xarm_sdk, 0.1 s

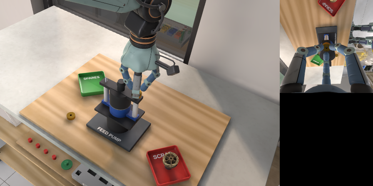R 438 -221 215, 1 0 -100, -74 67 -1, 19, tips 0 -17 146, 16 9 146, -15 9 146. Camera -19 -392 689, 67 24 -71, 41 -91 9
arm.set_servo_cartesian([438.3, -221.5, 215.5, -179.6, 0.2, -132.3])
arm.set_gripper_position(113)
arm.move_thumb(0.0, -17.0, 146.1)
arm.move_index(15.5, 8.7, 146.1)
arm.move_middle(-15.3, 8.7, 145.9)

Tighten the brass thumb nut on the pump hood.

arm.set_servo_cartesian([438.3, -221.5, 209.8, -179.6, 0.2, -133.3])
arm.set_gripper_position(79)
arm.move_thumb(0.0, -14.1, 145.0)
arm.move_index(12.4, 7.0, 144.6)
arm.move_middle(-11.6, 6.6, 144.3)
